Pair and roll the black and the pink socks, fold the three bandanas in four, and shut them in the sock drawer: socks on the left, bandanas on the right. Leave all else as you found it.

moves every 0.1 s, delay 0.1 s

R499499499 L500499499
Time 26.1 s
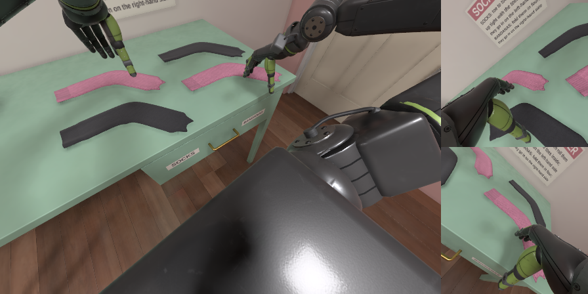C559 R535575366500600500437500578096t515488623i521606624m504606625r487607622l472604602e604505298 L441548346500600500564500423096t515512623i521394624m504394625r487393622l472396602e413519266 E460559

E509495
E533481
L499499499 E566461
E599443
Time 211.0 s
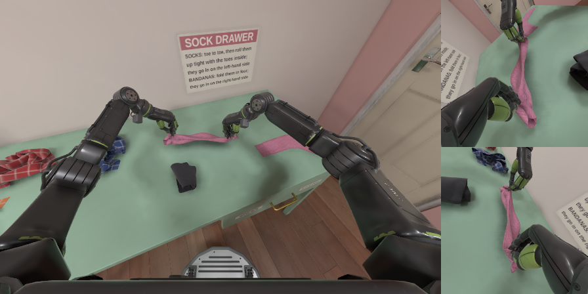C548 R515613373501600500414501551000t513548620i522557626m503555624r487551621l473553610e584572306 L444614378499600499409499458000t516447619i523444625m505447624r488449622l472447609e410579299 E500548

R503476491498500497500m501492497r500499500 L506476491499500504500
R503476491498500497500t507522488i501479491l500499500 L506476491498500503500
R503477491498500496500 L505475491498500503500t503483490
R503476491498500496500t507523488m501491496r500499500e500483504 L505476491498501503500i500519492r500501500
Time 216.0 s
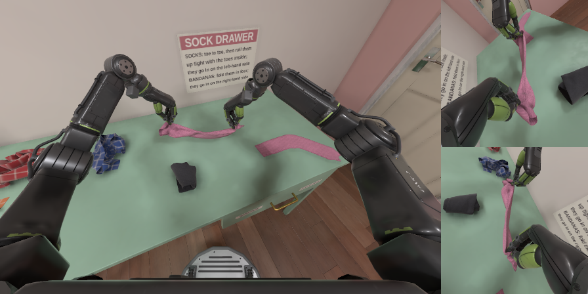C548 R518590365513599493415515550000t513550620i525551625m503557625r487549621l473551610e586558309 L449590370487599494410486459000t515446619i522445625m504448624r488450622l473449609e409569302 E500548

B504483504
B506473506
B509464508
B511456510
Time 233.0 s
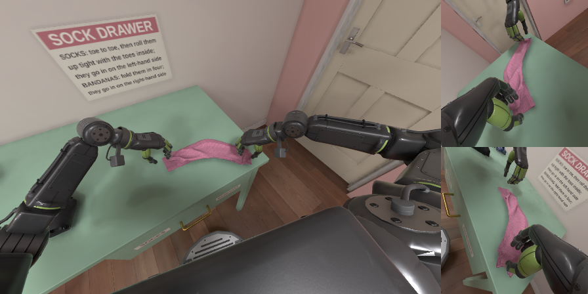C552 R530619338496600501408496539032t515523624i521570626m504570625r487570622l473573609e620559293 L444613328500600500416499445031t515476624i521430625m504430625r488430622l472427609e390590254 E482552

R505504497 L468485469499502500500
R502505498501500502500i500501500 L467489469500503500500
R501506499 L466492469
R501507499 L466492469499502500500
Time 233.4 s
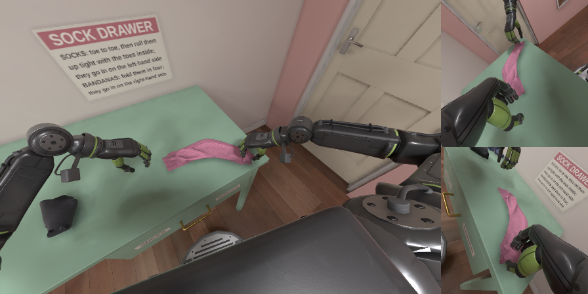C552 R532621337491600504408491539030t515524624i521569626m504569625r487569622l473572609e622557291 L430607315500600501414501448031t515476624i521430625m504430625r488430622l472427609e381585240 E482552

R500507499 L466492468499502500500
R499507499 L467493469500502500500
R500505499500500501500 L473494474500502500500
R500503499 L481496482
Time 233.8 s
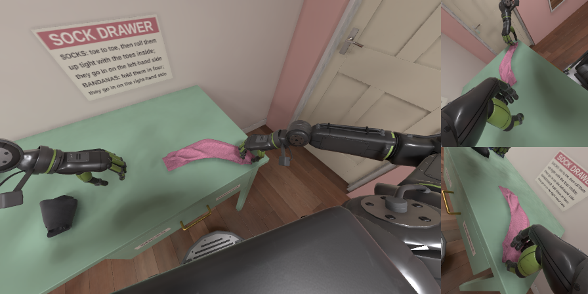C552 R533625337491600504408490539030t515524624i521569625m504569625r487569622l473572609e622559291 L415604302501600501413501450031t515476624i521430625m504430625r488430622l472427609e374576223 E482552

R501502499 L490498490
hold
hold
R500499500
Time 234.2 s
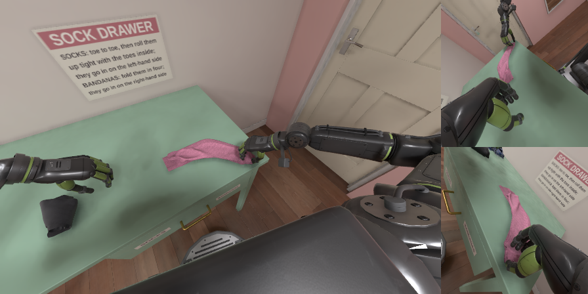C552 R533626337490599504408489539030t515524624i521569625m504569625r487569622l473572609e622559291 L410603297501600501413501451031t515476624i521430625m504430625r488430622l472427609e373572217 E482552

hold
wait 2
R500500500
R500502500
R500502499
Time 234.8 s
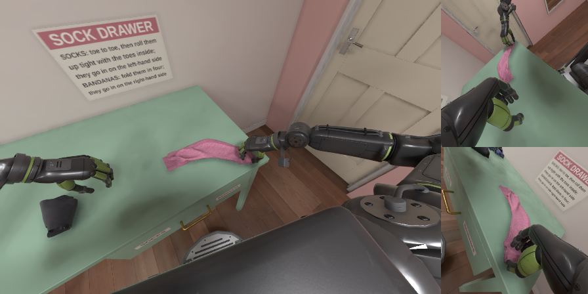C552 R533626338490599504408489539030t515524624i521569625m504569625r487569622l473572609e622559291 L410603297501600500413501451031t515476624i521430625m504430625r488430622l472427609e373572217 E482552

R500502499
R500502499
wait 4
Rt500501500r500494500l500494500
R499503500t501510498i500495499m500497499
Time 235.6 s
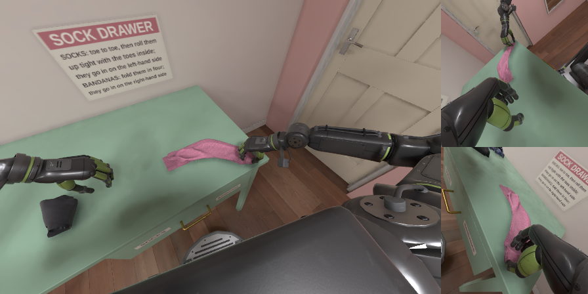C552 R532627338490599504408490539030t515525624i521569625m504569625r487569622l473572609e622559292 L410603297501600500413501451031t515476624i521430625m504430625r488430622l472427609e373572217 E482552

R498502500t502520494i500490497m500494498
R498502500t503531489i500484495m500492497 L500499500
R498501501t503526490i499486496m500492498r500499500l500498500
R499501500i499490497m500494498r500498500l500497500
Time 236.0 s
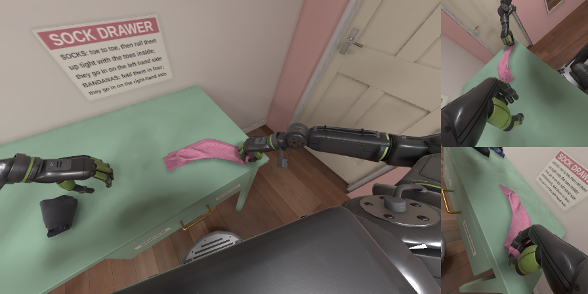C552 R532627338490599504408490539005t517542619i521560623m504564623r487564622l473566609e621560292 L410603297501600500413501451031t515476624i521430625m504430625r488430622l472427609e373572217 E482552

R499501500t502514494i499488497m500495499r500497500l500497500
R499501500t502515493i500487496m500494499r500496500l500496500
R499501501i500486496
R498502501t503517492i500485495m500493499r500497500l500497500
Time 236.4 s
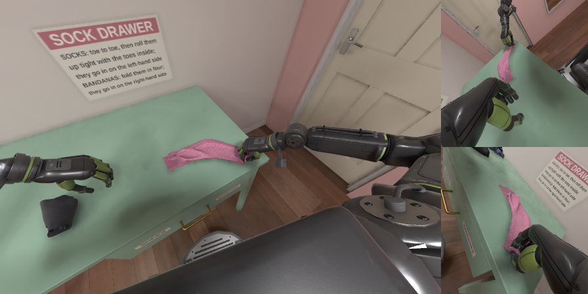C552 R531627338490599504408489539000t516545619i520560624m504560623r487560622l473563609e621561293 L410603297500600500413501451031t515476624i521430625m504430625r488430622l472427609e373572217 E482552

Rr500497500l500497500
R499502500t502519491i499485494m501493498
R499503500t502519491i499484494r500498500l500498500
R499502500l500498500
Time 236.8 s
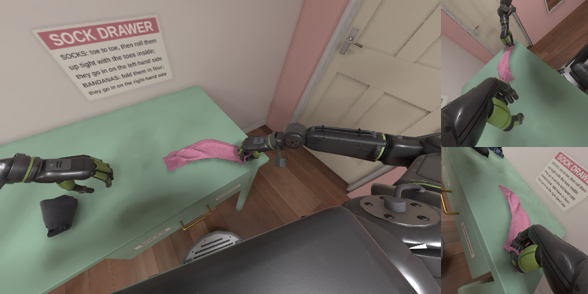C552 R530627339490599504409489539000t517545620i521559624m504558624r487557622l472559609e620561293 L410603297500600500413501451031t515476624i521430625m504430625r488430622l472427609e373572217 E482552

R499502500t502520491m500493498r500499500
Rt502520490r500499500
Ri498483494r500498500l500499500
Rt502521489i498482493m500492497l500499500
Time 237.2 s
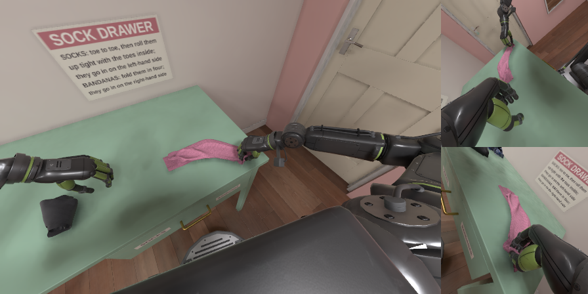C552 R530627339490599504409489539000t517545620i521560625m504557624r487555622l472557609e620561293 L410603297501600500413501451031t515476624i521430625m504430625r488430622l472427609e373572217 E482552

hold
Ri500481493r500499500l500499500
hold
R501502500r500499500l500499500
R499500500498500496500t502522489m501492497l500499500
R498497500497500493500r500499500
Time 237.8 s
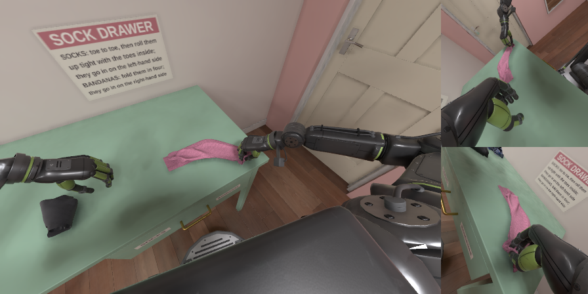C552 R530627339490599504408490539000t517545621i523559625m503556624r487553622l472555609e620561293 L410603297501600500413501451031t515476624i521430625m504430625r488430622l472427609e373572217 E482552

R496493501496500489500t502523489l500499500
R494490502495500487500i497480492m501492496r500499500
R493488503494500486500t502523488r500499500l500499500
R492489504494500485500r500499500
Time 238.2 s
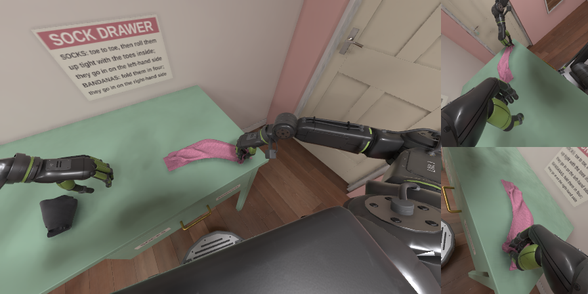C552 R528624339507600497408508539000t517546621i523560626m504556624r487552622l472554609e616564299 L410603297500600500413501451031t515476624i521430625m504430625r488430622l472427609e373572217 E482552

R490491503494499485500m500492496r500499500l500499500
R489493503494498485500
R489493504495498485500
R489494504495499486500
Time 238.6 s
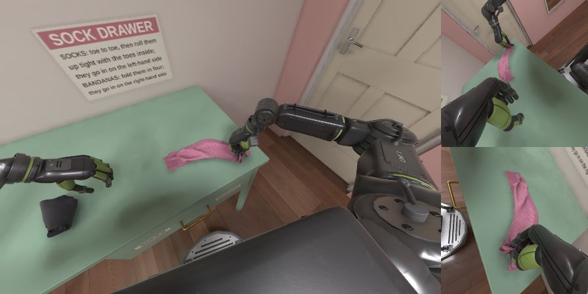C552 R525621341529595488412531536000t517546621i523559626m503554624r487551622l472553609e604568311 L410603297500600500413501451031t515476624i521430625m504430625r488430622l472427609e373572217 E482552

R489495503495499486500t502524487i497479491
R488496504494498485500
R488498504494498485500
R487499504495499486500
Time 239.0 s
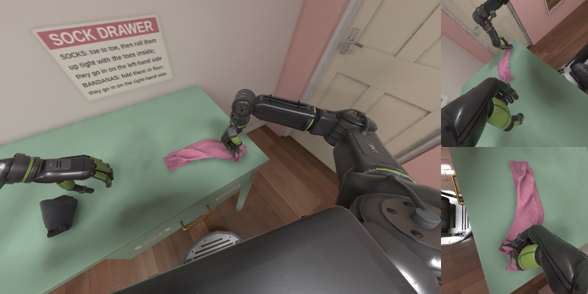C552 R520619343549585481421553530000t516546621i521560626m503554624r487551622l472553609e589568321 L410603297500600500413501451031t515476624i521430625m504430625r488430622l472427609e373572217 E482552

R487501504496499486500
R487503504495498485500
R488503504495498485500
R487504504495498486500
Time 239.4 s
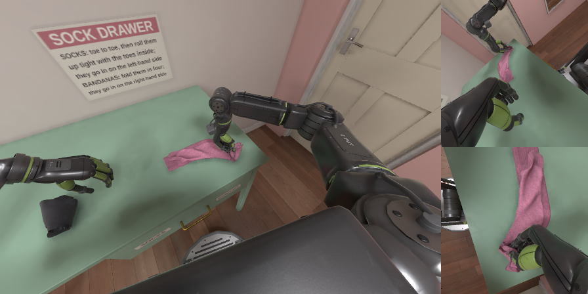C552 R515619344567570475434572524000t516546621i521560626m503554624r487551622l472553609e572568328 L410603297501600500413501451031t515476624i521430625m504430625r488430622l472427609e373572217 E482552

R487506504495498486500e459493507
R488508504496498487500e459489506
R492506504498498490500e469492503
R496504502499499494500e480496501
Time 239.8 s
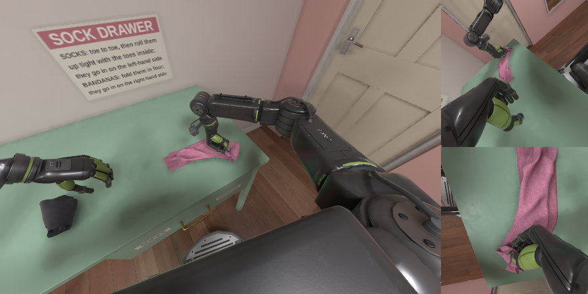C552 R510621346580553473450585517000t516545621i521559626m503554624r487551622l472553609e555566331 L410603296501600500413501451031t515476624i521430625m504430625r488430622l472427609e374572216 E482552

hold
R501499500500500500500
R501499499
hold
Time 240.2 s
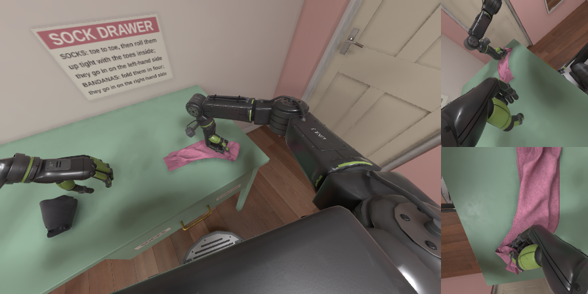C552 R510622347582549472453587516000t516545621i521559626m503554624r487551622l472553609e550564331 L410603297501600500413501451031t515476624i521430625m504430625r488430622l472427609e373572216 E482552

hold
R498499500
R496498501e492494501
R496496501500499500500t502517492i499483494m501495498r500501500l500501500
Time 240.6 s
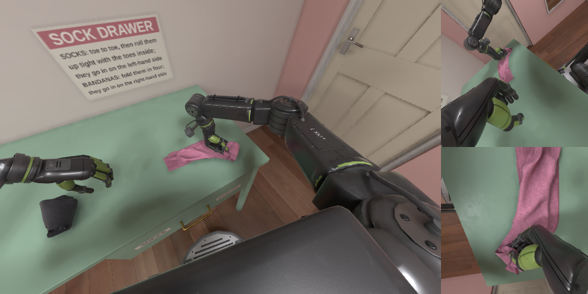C552 R509622347582549472453587516000t516545621i521559626m503554624r487551622l472553609e549565331 L410603297501600500413501451031t515476624i521430625m504430625r488430622l472427609e373572216 E482552

R497495501t500502499i500492497m501501500r500505500l500505500
R499495500500500501500t499491502i500498499m501504501r500507500l501506500
R501495500t498487502i500502499m501507501r500508500l500508500
R503496499t498487503m500507502r500506500l500506500
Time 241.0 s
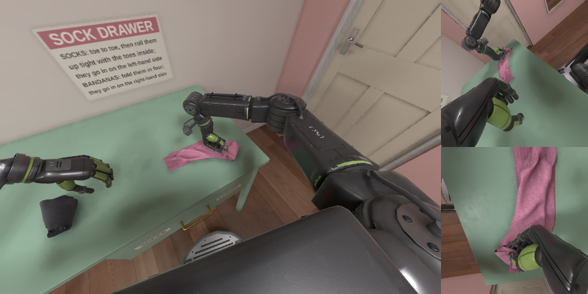C552 R507620347582550473452587515002t516540623i521558625m504556624r487556622l472558609e548563331 L410603297501600500413501451031t515476624i521430625m504430625r488430622l472427609e374572216 E482552

R502496499t499490502i500505501m500506501r500506500l500506500e500494501
R498495500501500501500t500496500i500503500m500503500
R494495502501500502500i500503500m500502499r500503500l500504500
R490495503501500503500m500501500r500502500l500502500
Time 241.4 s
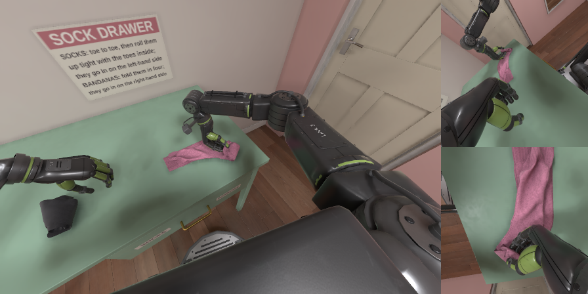C552 R506619348582551473452586516018t515530625i521562625m504563625r487563622l472565609e548561332 L410603297501600500413501451031t515476624i521430625m504430625r488430622l472427609e373572216 E482552

R488495503501500504500t500498500i500503500m500503500r500503500l500503500
R490492502502499507500
R495489501504499511500t500496500i500503500m500503500r500503500l500503500
R499487501504499514500m500502500
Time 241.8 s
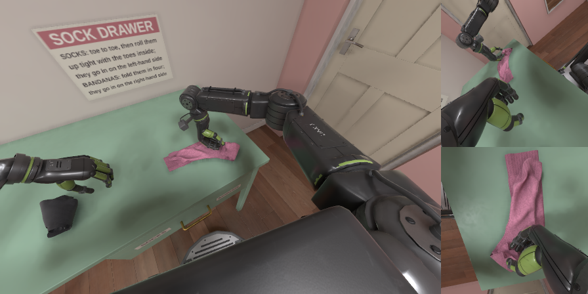C552 R502617349577558476444581518022t515528624i521565625m504566625r487566622l472568609e547560332 L410603296501600500413501451031t515476624i521430625m504430625r488430622l472427609e374572216 E482552

R501486500504499515500t500497500i500503500m500503500r500503500l500504500
R502485499504499516500
R502486499504499515500t500498500i500503500m500503500r500503500
R501489499503499511500
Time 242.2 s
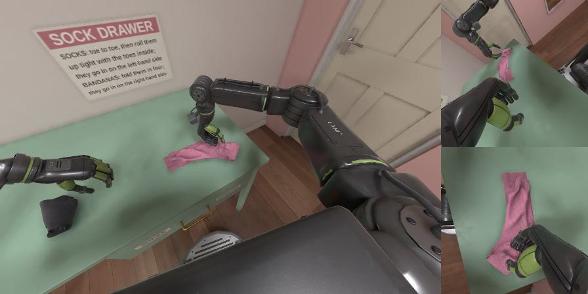C552 R501611350562576481427565521029t515525624i521569625m504569625r487569622l472572609e558558332 L410603297501600500413501451031t515476624i521430625m504430625r488430622l472427609e373572216 E482552

R501492499502499507500i500501500m500501500r500501500
R501496499501500504500
hold
hold
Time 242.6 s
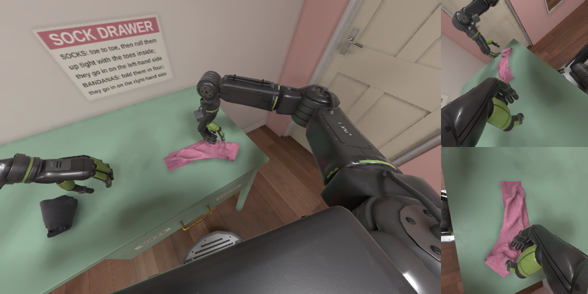C552 R500609350555582484421557522031t515524624i521570625m504570625r487571622l472572609e565557332 L410603297501600500413501451031t515476624i521430625m504430625r488430622l472427609e373572216 E482552

hold
hold
R502499500
R503500500
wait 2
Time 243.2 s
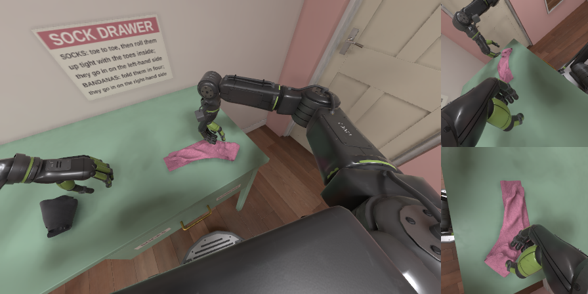C552 R501609350555582484421557523031t515524624i521570625m504570625r487571622l472572609e565558332 L410603297501600500413501451031t515476624i521430625m504430625r488430622l472427609e373572216 E482552

hold
R503498499501500502500
R506498498502501505500
R510498497503502510500t501504500i500498500m500499500
R514499496504502513500t500499500i500501500m500501500r500499500e535502491
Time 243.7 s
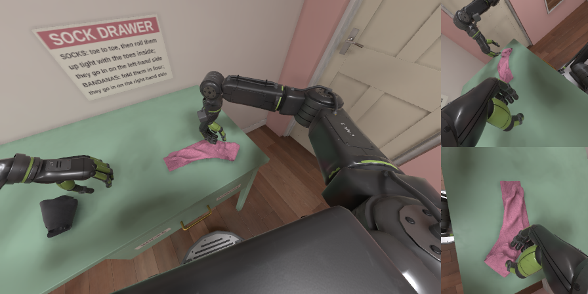C552 R502609349552584485419554524031t515524624i521570625m504570625r487571622l472572609e568558331 L410603297501600500413501451031t515476624i521430625m504430625r488430622l472427609e374572216 E482552

R515499495505502515500t501504500i500498500m500499500
R515498494505502515500t500499500i499500500r500499500l500499500
R514498495505502515500t500505500i500497500m500498500
R514499496504502515500t500499500i500501500m500501500r500499500
